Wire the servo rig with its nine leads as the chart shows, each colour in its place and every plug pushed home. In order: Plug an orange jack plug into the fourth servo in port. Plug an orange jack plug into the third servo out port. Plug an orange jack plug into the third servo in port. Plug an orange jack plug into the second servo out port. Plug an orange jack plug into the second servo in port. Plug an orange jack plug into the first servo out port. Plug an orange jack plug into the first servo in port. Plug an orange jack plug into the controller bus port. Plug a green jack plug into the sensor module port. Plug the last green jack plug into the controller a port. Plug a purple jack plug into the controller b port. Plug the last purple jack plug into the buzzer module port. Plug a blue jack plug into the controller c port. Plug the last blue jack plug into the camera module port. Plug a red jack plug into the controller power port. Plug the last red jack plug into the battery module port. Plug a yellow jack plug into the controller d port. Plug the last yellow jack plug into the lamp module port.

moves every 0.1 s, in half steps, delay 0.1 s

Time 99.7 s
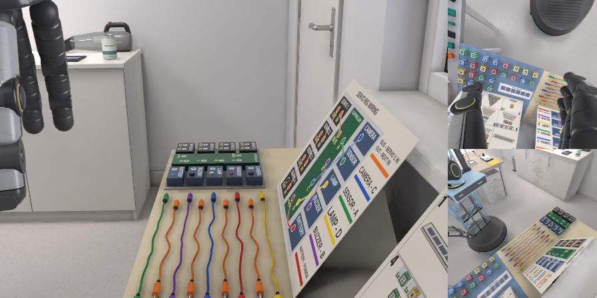C520 R454536346501600500474500596152t500408676i530590678m500590678r470590678e364396360

hold
Ri500503499r500503499
Ri500513494r500513494
Ri500520490r500520490
Ri500528482r500528482
Ri500522485r500522485
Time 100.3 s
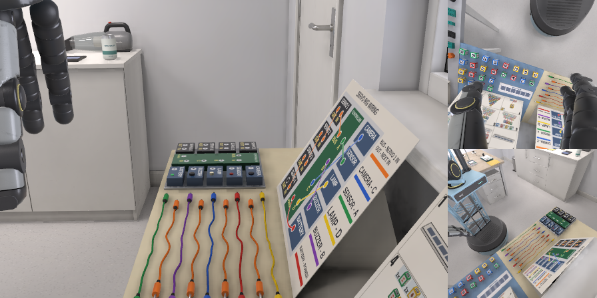C520 R454536346501600500474500596152t500408676i530605671m500590678r470605671e364396360

Ri500515489r500515489
Ri500507494r500507494
hold
Ri500501499r500501499
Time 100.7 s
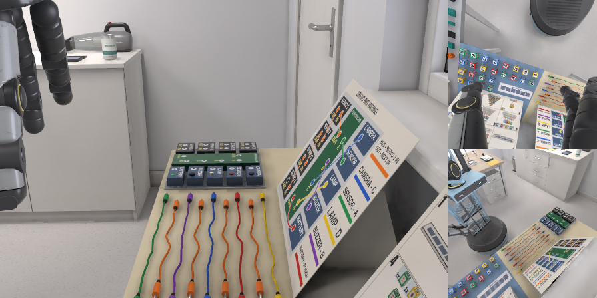C520 R454536346501600500474500596152t500407676i530623659m500590678r470623659e364396360

Rt500504500m500497500
Rt500507500m500493500
R500498500t500510500m500490500
Rt500511500m500490500
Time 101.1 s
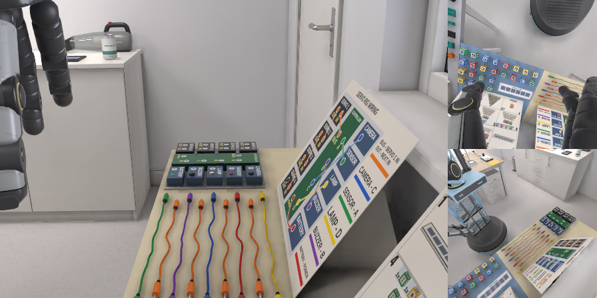C520 R454536346501600500474500596149t500413676i530622659m500585679r470622659e364396360

Rt500510499m500490499
Rt500508499m500489499
Rt500506499m500489499
Rt500506500m500490500
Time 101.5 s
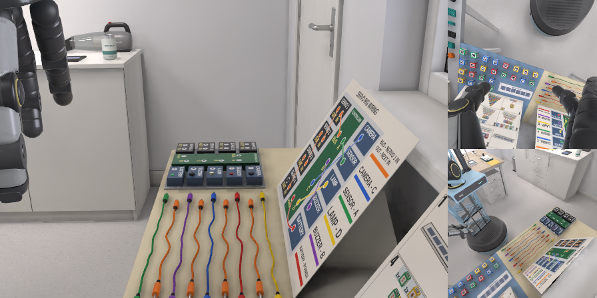C520 R454536346501600500474500596124t500424676i530623659m500571678r470623659e364396360

Rt500507500m500490500
Rt500508500m500489500
Rt500508500m500488500
Rt500509500m500488500
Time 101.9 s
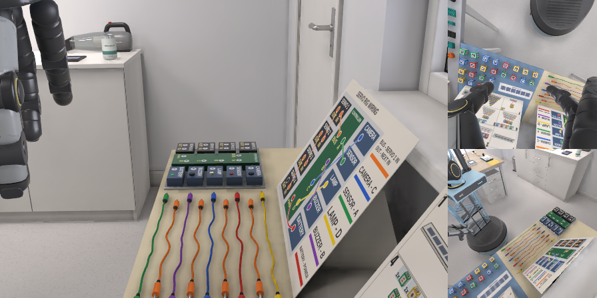C520 R454536346501600500474500596104t500431676i530623659m500559678r470623659e364396360

Rt500509500m500488498
Rt500509500m500488493
Rt500509500m500488488
Rt500509500m500489485
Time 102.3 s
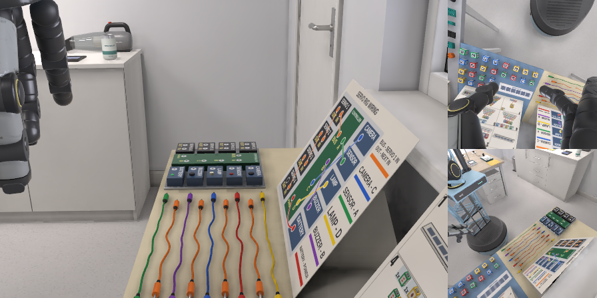C520 R454536346501600500474500596079t500440676i530623659m500543673r470623659e364396360

Rt500509500m500490489
Rt500510496m500491494
Rt500511491m500490498
Rt500511486m500490499
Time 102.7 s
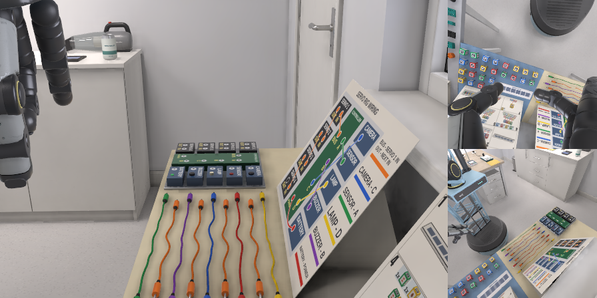C520 R454536346501600500474500596056t500451674i530623659m500530660r470623659e364396360

Rt500511485m500489500
Rt500510489m500495500
Rt500509494m500495500
Rt500507499m500497500
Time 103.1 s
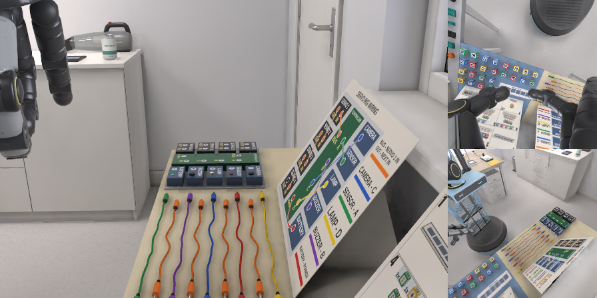C520 R454536346501600500474500596031t500466658i530623659m500520660r470623659e364396360

Rt500506501
Rt500505501
Rt500507500
hold
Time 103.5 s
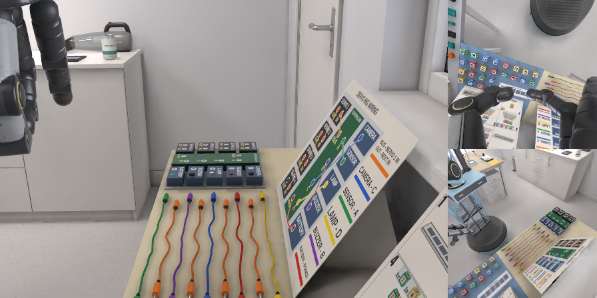C520 R454536346501600500474500596022t500472658i530623659m500517660r470623659e364396360

Rt500505500
Rt500505500
Rt500501500
Rt500502498i500501499m500495497r500501499
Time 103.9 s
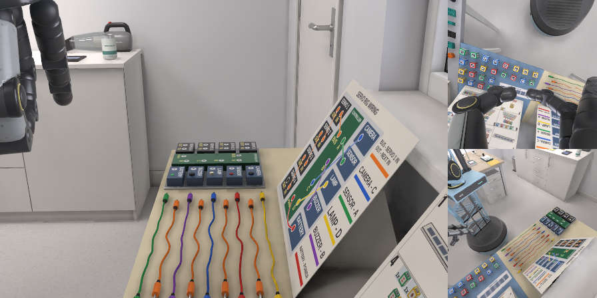C520 R454536346501600500474500596016t500478658i530623659m500517660r470623659e364396360

Rt500501500i500502498m500499500r500502498
Rt500502499m500497499
Rt500505499i500499501m500495498r500499501
Rt500502500i500504496m500502501r500504496
Ri500504496r500504496
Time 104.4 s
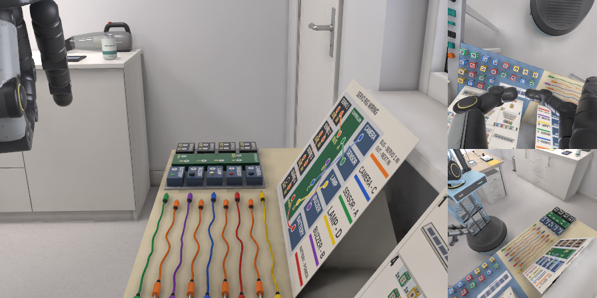C520 R454536346501600500474500596010t500480657i530622660m500514659r470622660e364396360

Rt500499501i500504496r500504496
R502502504500502500500i500504496r500504496
R502504510503504500500
R505508515504506498500i500503497r500503497
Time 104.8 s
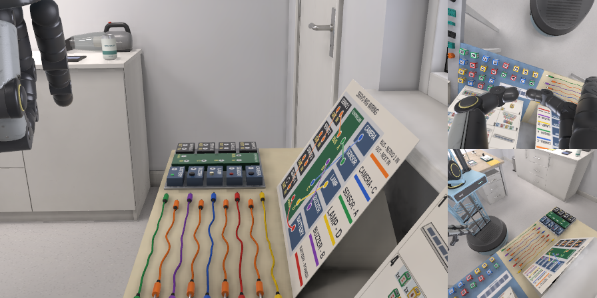C520 R454536346501600500474500597012t500481658i530622660m500517660r470622660e364396360

R507510522505508497500
R509514529507510498500
R511516536508514499500
R514518539510516498500i500503497r500503497
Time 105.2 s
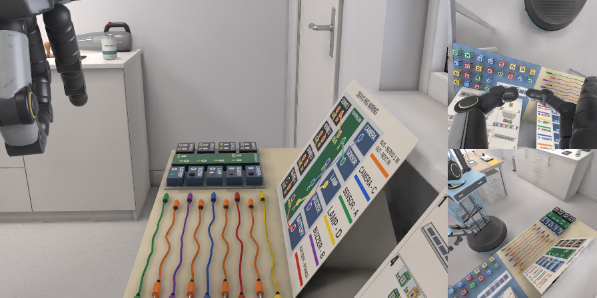C520 R456538350502600504480497598013t500481658i530621660m500517660r470621660e365397360

R516520546513520498500
R516522554513522498500
R517524560514524499500i500503497r500503497
R519524564517526499500
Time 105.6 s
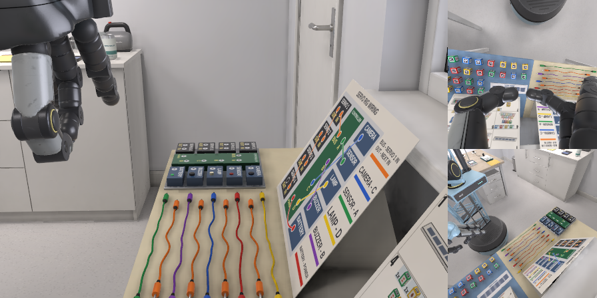C520 R460543362505599512496488599013t500481658i530620661m500517660r470620661e370399359

R517526568518530500500i500503497r500503497
R518526571518532500500i500503497r500503497
R518526577520534501500i500503497r500503497
R518528580520538504500i500503497r500503497
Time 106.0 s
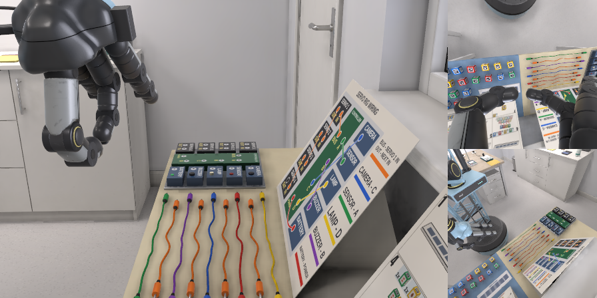C520 R463547375507597522515477596013t500481658i530618663m500517660r470618663e374401359

R518528582522540506500
R517528587523542507500i500505496r500505496
R513528588523544510500
R513530588524546513500e532526491
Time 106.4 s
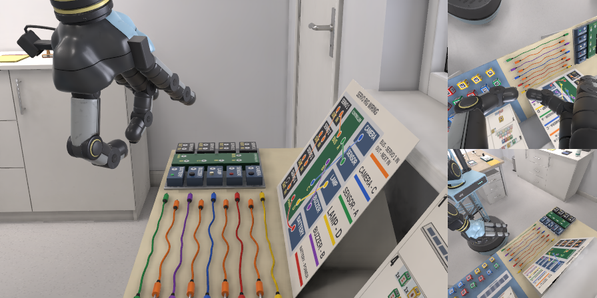C520 R467553392511593534543465583013t500481658i530616664m500517660r470616664e380405359

R513530591524548515500i500505496r500505496e535528491
R510530589525550517500i500504496r500504496
R506530590524552518500
R502532589523554523500i500504496r500504496
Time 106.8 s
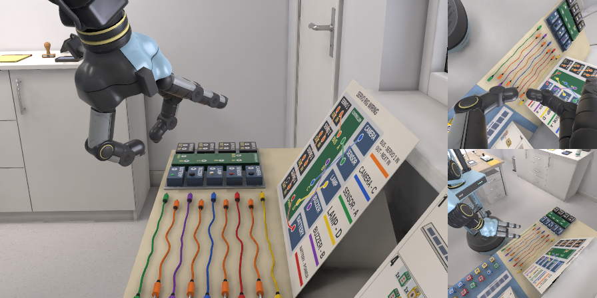C520 R470559411515588545572460556013t500481658i530622660m500517660r470622660e388411359

R500534588523556525500
R496536584523556528500
R493538581521558531500e540536500
R489538580519558533500e540536503
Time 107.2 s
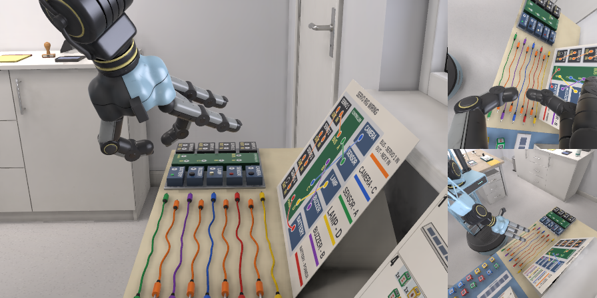C520 R470566430518584552594470516013t500481658i530621660m500517660r470621660e396417361

R485540575518560534500i500505496r500505496e537536506
R482540566517560536500e536536507
R478538558515560537500i500503497r500503497e533534508
R481532550511560536500e527528508
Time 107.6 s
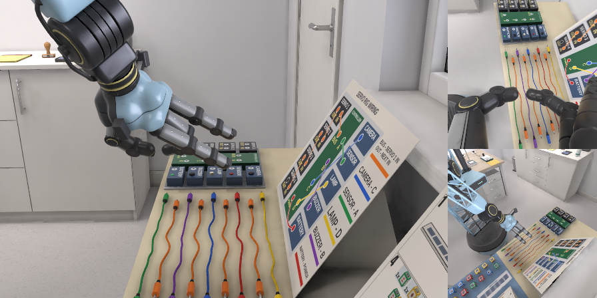C520 R468574445520581554596496471013t500481658i530624657m500517660r470624657e404424364

R486528538509560535500e523524507
R488524526506558532500e518518507
R491520516505558531500e513514506
R495514506505560528500e507508504
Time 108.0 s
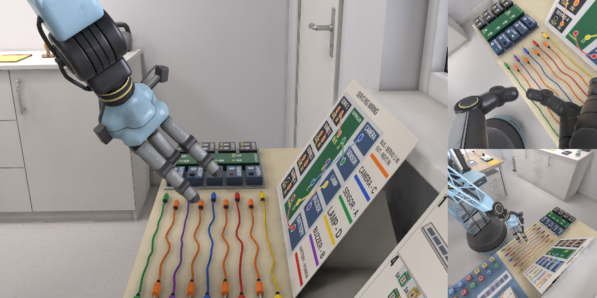C520 R464581454522583551571523434013t500481658i530625656m500517660r470625657e410429366

R496510502505562528500e505506504
R493512499503560527500
R488512495502562528500
R485512493502560528500e504498511
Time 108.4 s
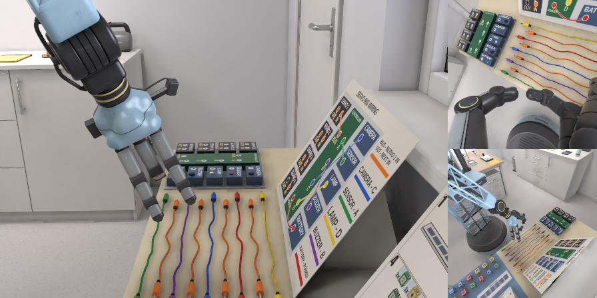C520 R463584454525586544531536412013t500481658i530625656m500517660r470625656e411431366

R485510493502558525500e503494518
R484510494500556524500e504498514
R479512490500554524500
R477510490499554523500
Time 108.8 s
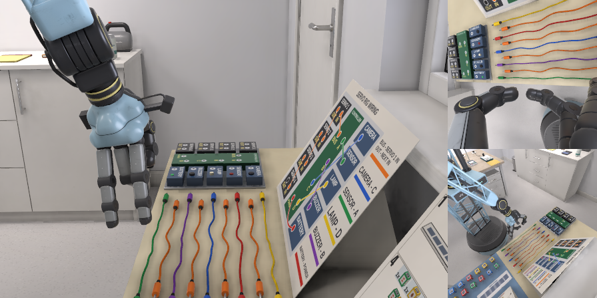C520 R460586452525590535483539410013t500481658i530625656m500517660r470625656e412431367

R474510493499552523500
R473508492497550521500
R469508489496548520500e503502505
R468508491497548519500e504504501
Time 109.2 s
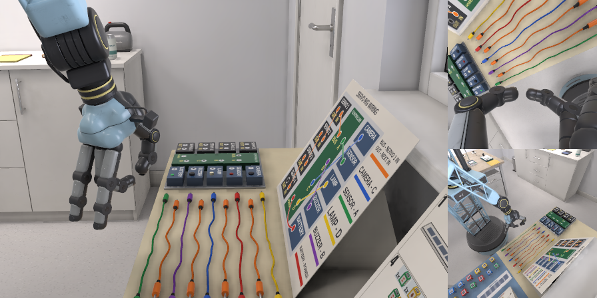C520 R455588450521594525444533424013t500481658i530625656m500517660r470625656e412431369

R469508489497546519500e503504503
R469506489496544517500e503502505
R468504491494540516500e505504504
R468504491494538516500e505504504
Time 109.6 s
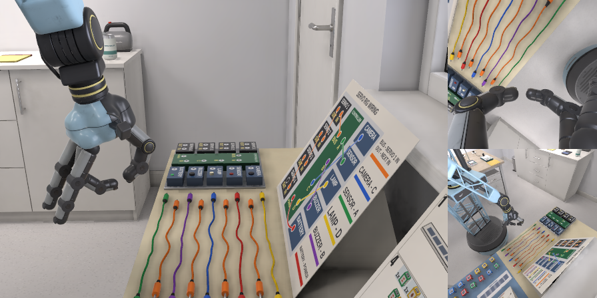C520 R448590448515597517418522447013t500481658i530625656m500517660r470625656e413432370

R468504494495536514500e503504503
R468502494494534513500e503504503
R470500492492532512500e503504503
R473500492494530510500e503502503
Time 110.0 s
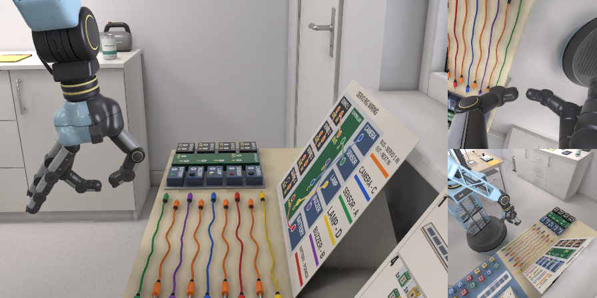C520 R440590446508599509404510474013t500481658i530625656m500517660r470625656e414432371

R476502495494528510500e503502503
R477500496495524509500e503504503
R479500497495520509500
R480498496496518507500
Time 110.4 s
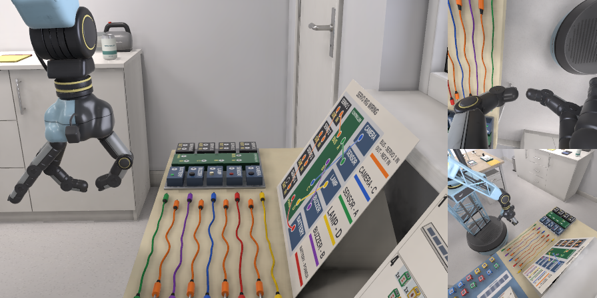C520 R435591444503600504400504491013t500481658i530625656m500517660r470625656e414432371

R483500496496516507500
R486500495496514505500e503504500
R489498498496512505500
R490498499497508503500
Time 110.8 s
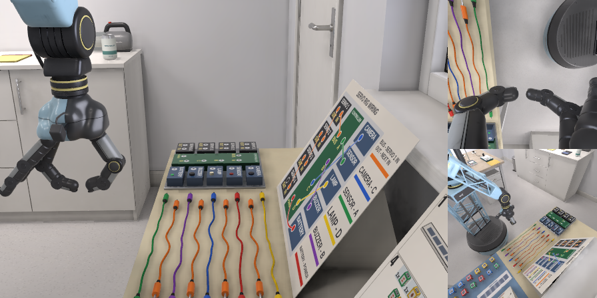C520 R432590443499600501400499503013t500481658i530625656m500517660r470625656e414432372

R493500499499504502500
R497500497499502502500
hold
R500500500
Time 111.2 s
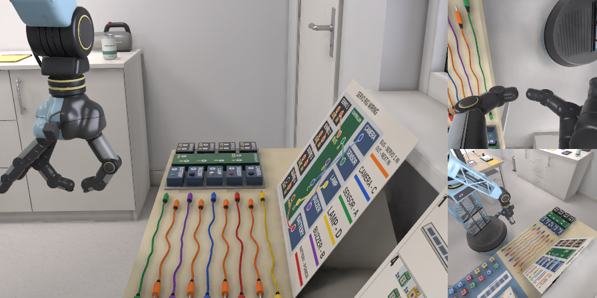C520 R430590443498600500400498508013t500481658i530625656m500517660r470625656e414432372

hold
hold
B500500502
B502500510
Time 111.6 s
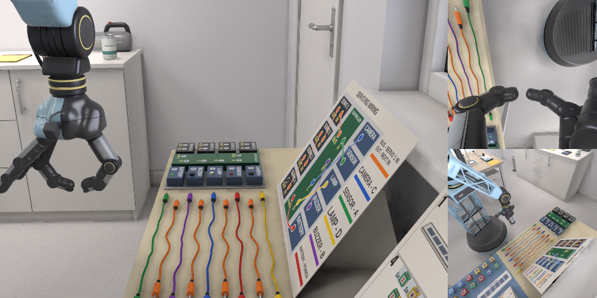C520 R430590443497600500400497508013t500481658i530625656m500517660r470625656e414433372

B505500525
R500500503 B508500541
R499500504 B509500553
B511501562
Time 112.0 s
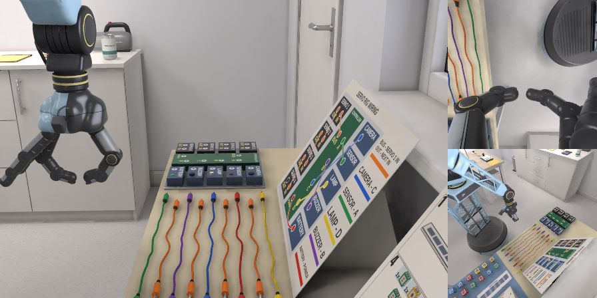C520 R427590458497600500400497497013t500481658i530625656m500517660r470625656e419433385

R499500502 B512501567
B512501566
B511501561
B510501553
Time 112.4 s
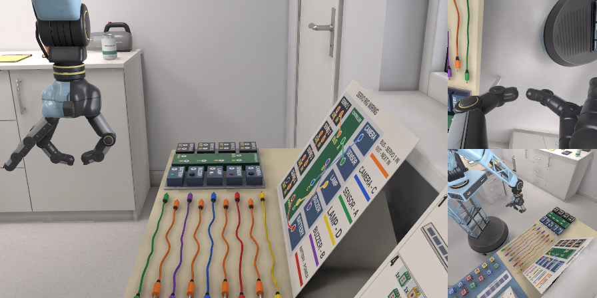C520 R418590480497600499402497480013t500481658i530625656m500517660r470625656e423433404

B508500542
R501500498 B505500527
B503500510
R503500497 B510500492
